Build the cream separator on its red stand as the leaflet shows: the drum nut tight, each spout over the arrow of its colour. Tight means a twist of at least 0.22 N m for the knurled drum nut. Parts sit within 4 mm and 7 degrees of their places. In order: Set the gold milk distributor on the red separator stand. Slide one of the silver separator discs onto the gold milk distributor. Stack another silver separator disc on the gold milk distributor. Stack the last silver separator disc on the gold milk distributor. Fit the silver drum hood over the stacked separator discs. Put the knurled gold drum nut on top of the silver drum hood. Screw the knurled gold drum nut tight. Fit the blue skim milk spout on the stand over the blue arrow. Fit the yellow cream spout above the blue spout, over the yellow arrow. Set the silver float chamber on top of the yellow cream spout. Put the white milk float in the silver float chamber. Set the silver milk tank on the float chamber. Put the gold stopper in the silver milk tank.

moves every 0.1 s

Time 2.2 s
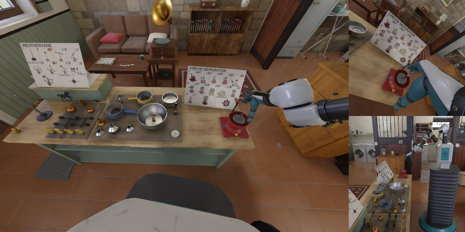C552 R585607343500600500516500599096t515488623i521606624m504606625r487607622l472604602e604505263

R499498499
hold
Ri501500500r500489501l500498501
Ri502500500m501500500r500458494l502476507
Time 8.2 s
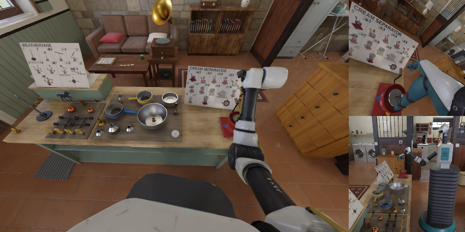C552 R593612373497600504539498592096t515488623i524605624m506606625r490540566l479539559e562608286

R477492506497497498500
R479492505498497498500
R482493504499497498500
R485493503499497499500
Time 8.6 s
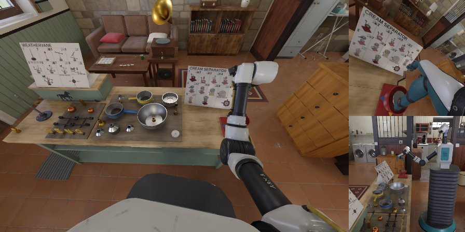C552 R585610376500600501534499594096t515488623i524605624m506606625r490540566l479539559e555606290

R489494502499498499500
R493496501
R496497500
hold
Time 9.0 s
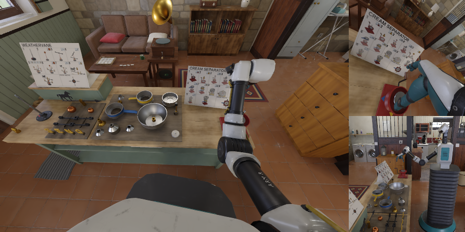C552 R583609376500600500533500594096t515488623i524605624m506606625r490540566l479539559e553605292

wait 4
R497497498
hold
hold
R499498499
hold
hold
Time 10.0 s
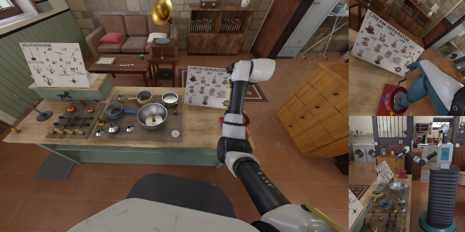C552 R583608376500600500533500594096t515488623i524605624m506606625r490540566l479539559e552605292

B500501501
B500505507
B501512517
B501520529
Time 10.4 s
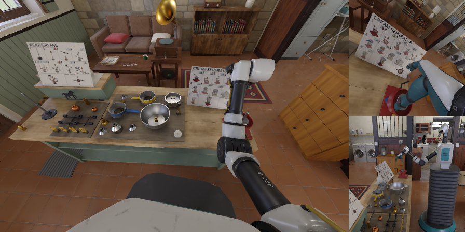C551 R582608376500600501533500594096t515488623i524605624m506606625r490540566l479539559e552605292

B501528540
B501536549
B502542558
B501547566
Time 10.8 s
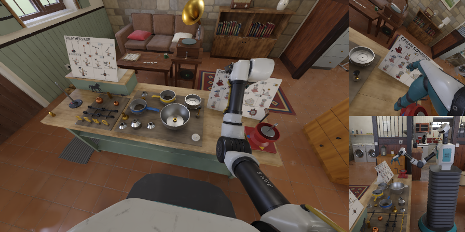C552 R582608376500600500533500594096t515488623i524605624m506606625r490540566l479539559e555604290

B501551572
B501554577
B501557580
B500558582
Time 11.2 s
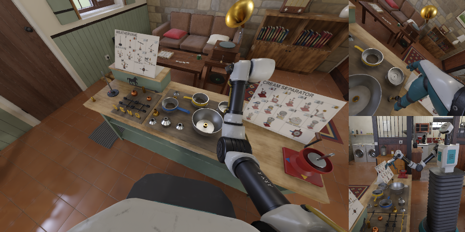C552 R582608376500600500533500594096t515488623i524605624m506606625r490540566l479539559e556605289

B500558581
B500557580
B500555577
B501550571
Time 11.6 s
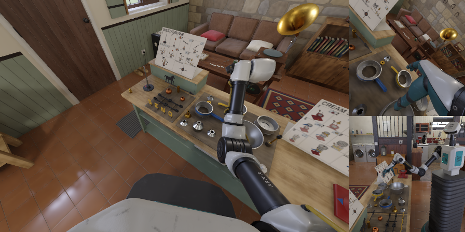C552 R583608375500600500533500594096t515488623i524605624m506606625r490540566l479539559e557605289

B501546565
B501540556
B501535549
B501527539
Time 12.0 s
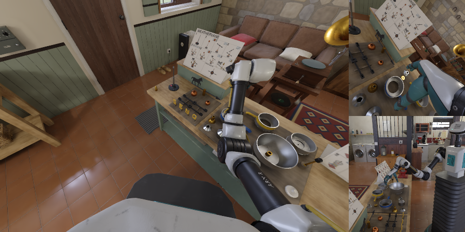C552 R583608375500600500533500594096t515488623i524605624m506606625r490540566l479539559e556605290

B501520528
B501512517
hold
hold
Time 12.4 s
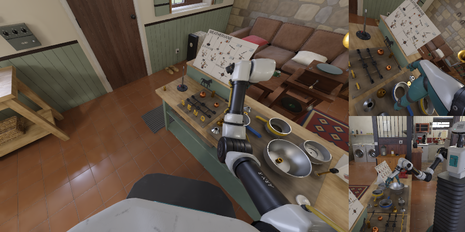C552 R583608376500600500533500594096t515488623i524605624m506606625r490540566l479539559e554605291

hold
hold
hold
hold
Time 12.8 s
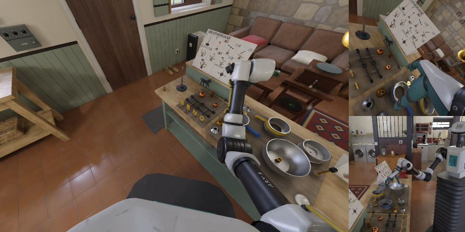C552 R583608376500600500533500594096t515488623i524605624m506606625r490540566l479539559e552605292

R498514499t500508501i500489501m500492500
R499531498t500512501i500485501m500488500
R499547497t500514501i500487500m500488500
R499550497t500512500i500489500m500488500
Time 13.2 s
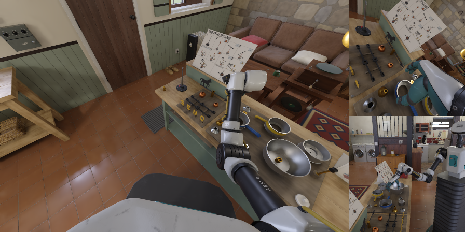C552 R583623376500600500533500594075t515502624i524589625m506593625r490540566l479539559e552609287

R498553497500501500500t500512500i500488500m500488500
R497553497t500512500i500488500m500488500
R497553498t500512500i500488500m500488500
R498552498t500510500i500495500m500489500
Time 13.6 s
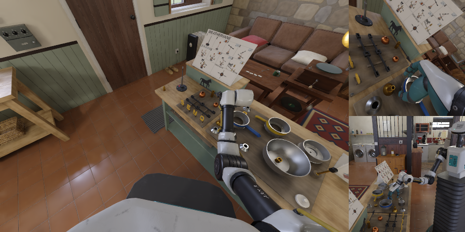C552 R582645375500600500534500594044t515517624i524574625m506577625r490540566l479539559e550616280

R498547498t500502500i500496500m500495500
R498539498t500502500m500496500
R498523498t500502500i500498500
R499507499t501515497i499493498m500492498r500500498l500500498
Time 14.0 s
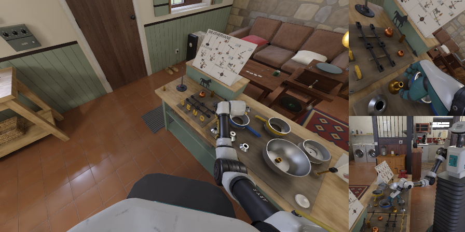C552 R582659375500600500534500594036t515521624i524571625m506572625r490540566l479539559e550619276

Rt500505499i500497499m500497499r499500500l500501500
Rt500498500i500502500m500502500r500500501l500500501
R499498499
R499504499i500503501
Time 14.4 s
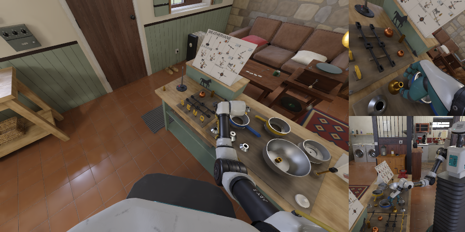C552 R582659375500600500534500594034t515523624i523571625m506571625r490540566l479539560e550619276

R500515499
R501522499
R501520499500500499500
R500513499
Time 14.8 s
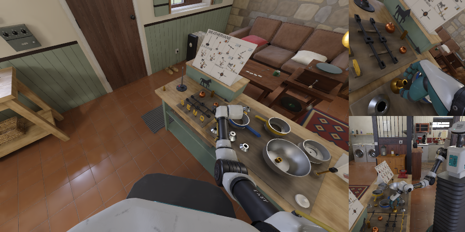C552 R583667375500600500534500594035t515522624i523572625m506572625r490540566l479539560e550619276

hold
hold
hold
R498499499t500504501i500495500m500496501
R498500500
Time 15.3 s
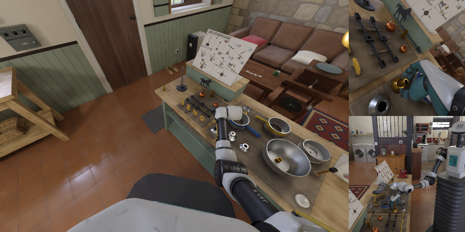C552 R583668375501600500534500594033t515523624i523571626m506571625r490540566l479539560e550620276

R499500500500501500500t500505500i500495500m500495500
Rt500506500i500495500m500494500
R499498499t500505500i500495500m500494500
Rt500505500i500494500m500494500
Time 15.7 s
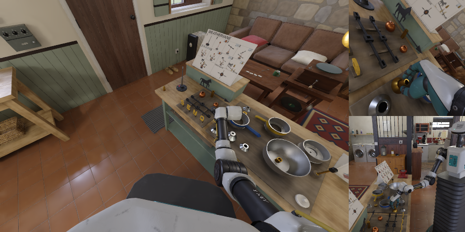C552 R583669375501600500535500594019t515529625i523564626m506564626r490540566l479539560e550620276

Rt500505500i500494500m500494500
Rt500505500i500494500m500494500
Rt500505499i500498499m500498499
Rt501513495i499495497m500495496r500500497l500500498
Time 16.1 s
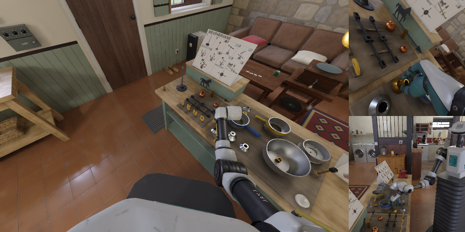C552 R583669375501600500535500594013t515531625i524560626m506560626r490540566l479539560e550620276

Rt502521492i498491496m500492495l501500497
Rt502521492i498490496m500490495r500500497
Ri498489496r500500497l501501497
Rr500500497
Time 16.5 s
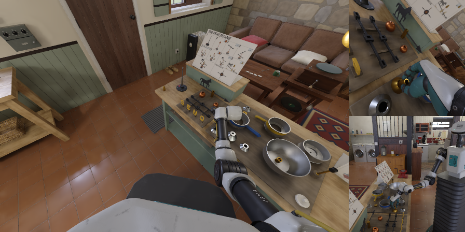C552 R583669375501600500535500594011t516534624i524560625m507560625r490540562l479539556e550620276

Rr500500497l500500498
R499495499r500500497l500500498
R500481499
R504464497r500501497l500501498
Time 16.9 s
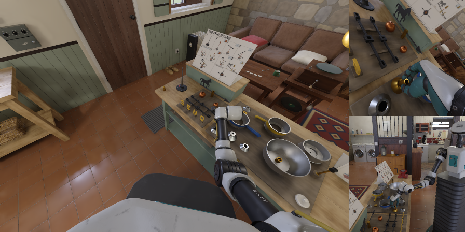C552 R583667374500600500535500594011t516534624i524560625m507560625r490540559l479540554e550620275

R513453494500499500500
R523452488500498500500
R534458484500498500500r499501499l500501499
R541467480500497500500
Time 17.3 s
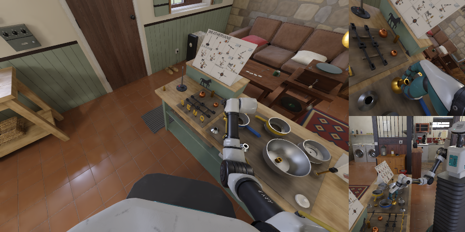C552 R592649371501600500533499594011t516534624i524560625m507560625r490541557l478541552e558619274

R546474478500497500500
R547477477500497500500r500502499
R548478477500497500500
R548479477500497500500
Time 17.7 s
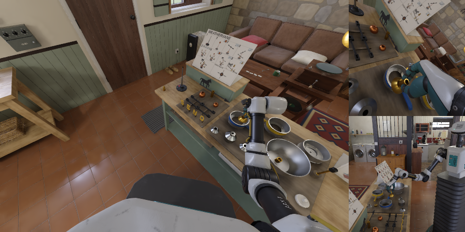C552 R611640362501600500529499596011t516534624i524560625m507560625r490543556l478541551e575618268

R548479477500497500500
R548479477500497500500
R548479477500497500500
R548479477500497500500
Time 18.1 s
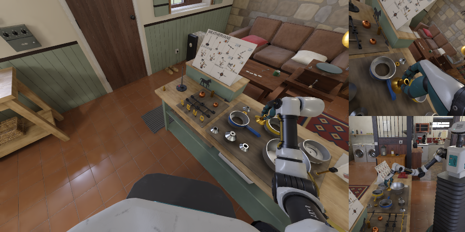C552 R631633353500600500525500597011t516534624i524560625m507560625r490543556l478541551e594610260

R547478477500497500500
R548478477500497500500
R547479477500497500500
R547479477500497500500
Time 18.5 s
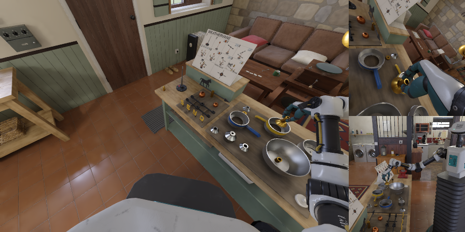C552 R651625344500600500520500598011t516534624i524560625m507560625r490543556l478541551e608599254

R546479478500497500500
R541481480500497500500
R525487487
hold
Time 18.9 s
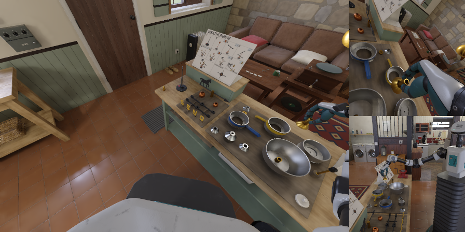C552 R667618337500600500516500599011t516534624i524559625m507560625r490543556l478541551e614589254

R499498498500500499500
hold
hold
B499499498
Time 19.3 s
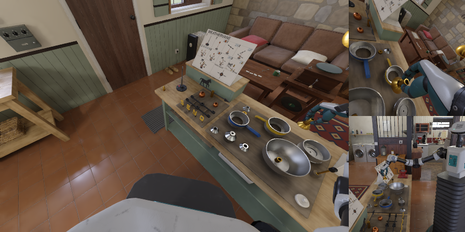C552 R667618336500600500516500599011t516534624i524560625m507560625r490543556l478541551e614589253

B498495493
B495490486
R500498498 B492484478
B489479471
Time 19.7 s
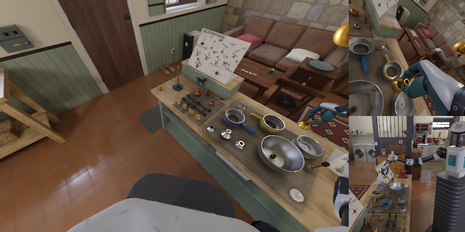C552 R668619336500600500516500599011t516534624i524560625m507560625r490543556l478541551e615589252

B487474464
B485471458
Rt503520492m499489495 B483467453
B481465450
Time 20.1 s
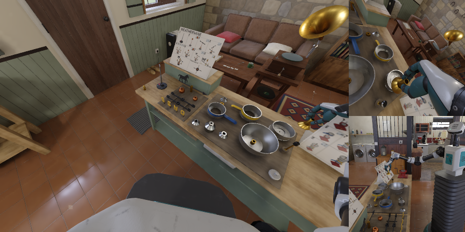C552 R668619336500600500517500599011t516534624i524560625m507560625r490543556l478541551e615589253

B480463448
B479462446
B479462445
B480464447
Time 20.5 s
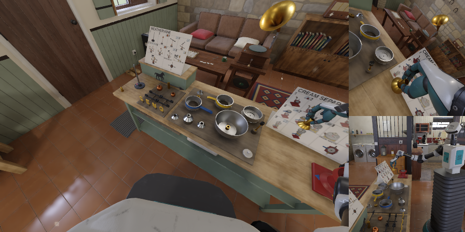C552 R667619336500600500516500599011t516534624i524560625m507560625r490543556l478541551e614589253

B481465449
B482466452
B484469456
B486473462
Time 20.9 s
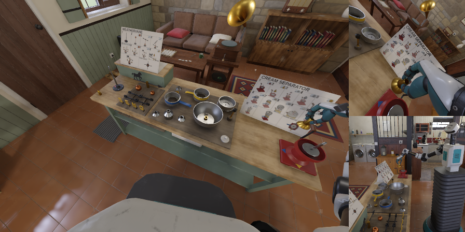C551 R667619337500600500516500599011t516534624i524560625m507560625r490543556l478541551e614589254

B489478468
B491482475
B494487482
B496493490
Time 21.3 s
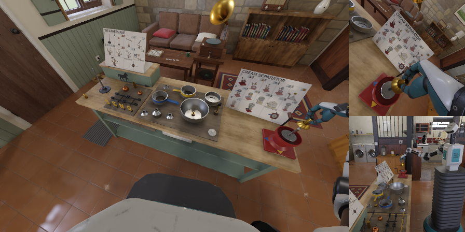C551 R667618337500600500516500599011t516534624i524560625m507560625r490543556l478541551e613589254

hold
hold
hold
hold
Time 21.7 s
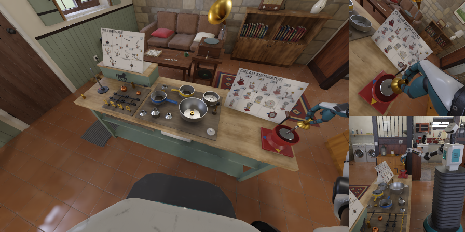C552 R667618337500600500516500599011t516534624i524560625m507560625r490543556l478541551e614589253

hold
hold
hold
hold
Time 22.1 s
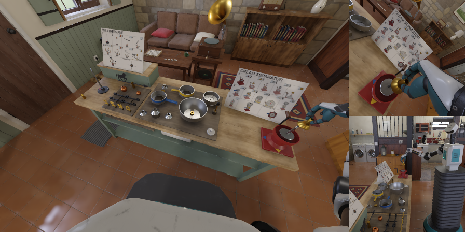C552 R667619337500600500516500599011t516534624i524560625m507560625r490543556l478541551e614589254

hold
R498499500
R497501501501500500500
R497503502
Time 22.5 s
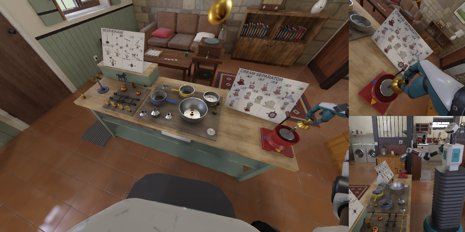C552 R667619337500600500516500599011t516534624i524560625m507560625r490543556l478541551e614589254

R497503502501500499500
R496502502
R496502502501500499500
R497502501
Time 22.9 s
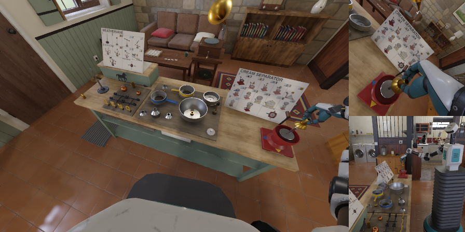C552 R666621338501600501516498599011t516534624i524560625m507560625r490543556l478541551e613591254

R498503499
R499504499
R499504499
R498503499
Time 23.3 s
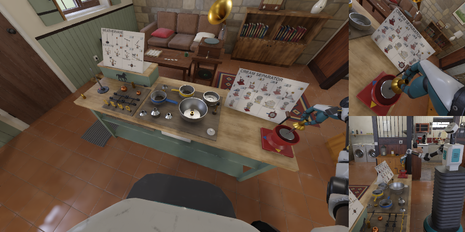C552 R666624339501600502516498599011t516534624i524560625m507560625r490543556l478541551e613591254

R498503499
R498503499
R498504498
R498504498
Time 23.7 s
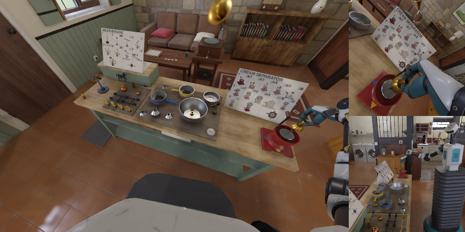C552 R666626338501600502516498599011t516534624i524560625m507560625r490543556l478541551e612592253

R499503499
R499502499
hold
hold
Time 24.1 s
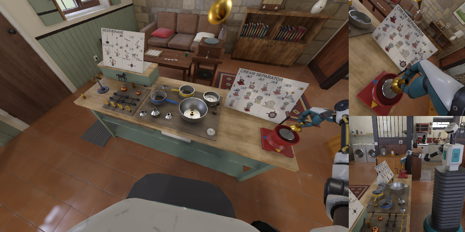C552 R666628338501600502516498599011t516534624i524560625m507560625r490543556l478541551e612593253

hold
hold
R499509499
R499520499
R498525499
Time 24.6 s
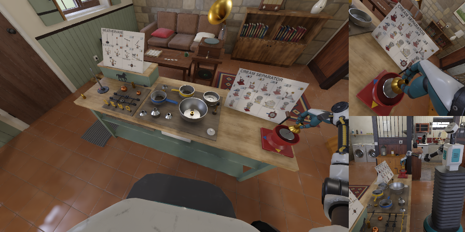C552 R667633338501600502516498599011t516534624i524560625m507560625r490543556l478541551e611594254

R498522499
R498519499
R498516499
R499511499
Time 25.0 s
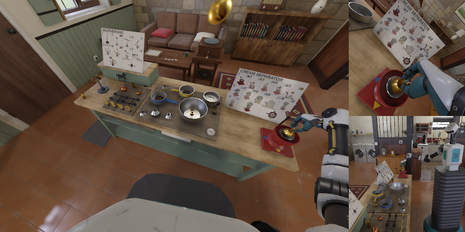C552 R666642339501600502516498599011t516534624i524560625m507560625r490543556l478541551e609597255

R499507499
R499503499
hold
hold
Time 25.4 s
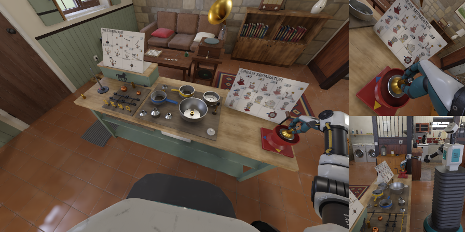C552 R667644339501600502516498599011t516534624i524560625m506559625r490543556l478541551e608597256

Rt501515495i498491497m499492497
R498497499t500505499i499497499m500497499
Rt500499500i500501500m500501500
R498494499t500497500i500503500m500503500
R499482499t500496500i500505500m500505500
R497469499t500484500i500516500m500517500r500498503l500499502
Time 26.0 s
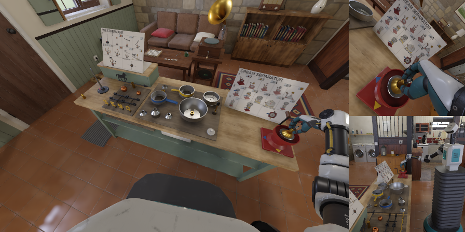C552 R666642339501600502516498599018t516530624i524563625m506563625r490543556l478541551e609597255

R489463503t499487500i500513500m500514500r500496505l501498506
R477465508r500499505
R465476514r500500503l500500502
R455488519r500500502l500500502
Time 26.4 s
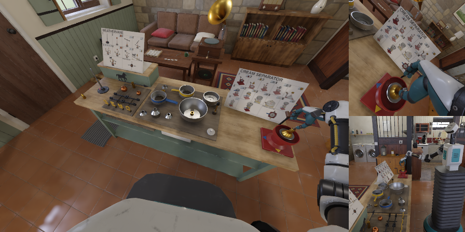C551 R659629342502600502517498599044t515517624i524576625m506577625r490541561l479540557e609597253

R452497521500500501500r500500502
R456497519r500500502l501499503
R472498512r500500502
Rr500500502
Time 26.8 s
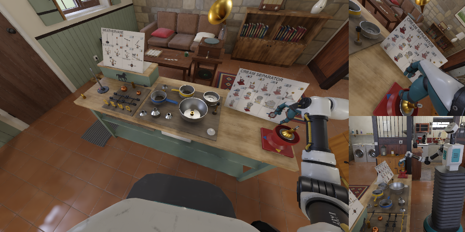C552 R643629349501600502517498599045t515517624i524576625m506577625r490541564l479539559e603604257

R499498499r500500502
hold
hold
B500502503
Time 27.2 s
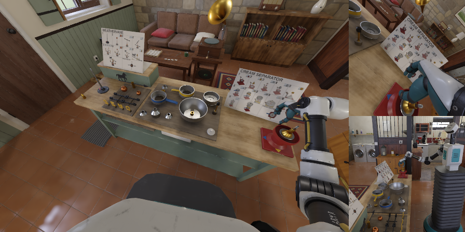C552 R642629349501600502517498599045t515517624i524576625m506577625r490541566l479539560e603603257

B501508513
B502517528
B502526542
B502534554
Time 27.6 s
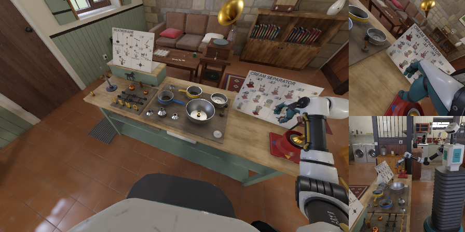C551 R641629350500600502517498599045t515517624i524576625m506577625r490541566l479539560e601604258

B503541564
B503545572
B503547575
B502547576
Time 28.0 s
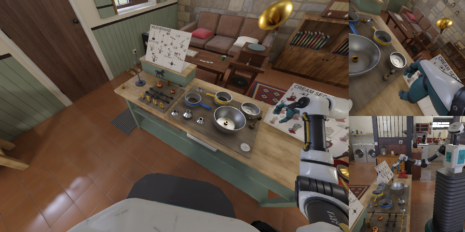C552 R642629349501600502516498599045t515517624i524576625m506577625r490541566l479539560e602604257

B502545572
B502541567
B503536558
B502528546
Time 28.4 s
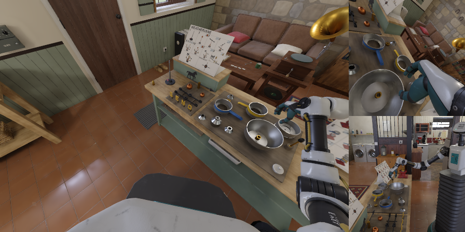C552 R643629349501600502517498599045t515517624i524576625m506577625r490541566l479539560e604603256

B502520533
B501511518
hold
hold
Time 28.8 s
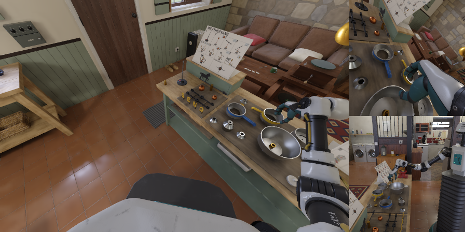C552 R644629349501600502517498599045t515517624i524576625m506577625r490541566l479539560e604603256

hold
hold
hold
hold
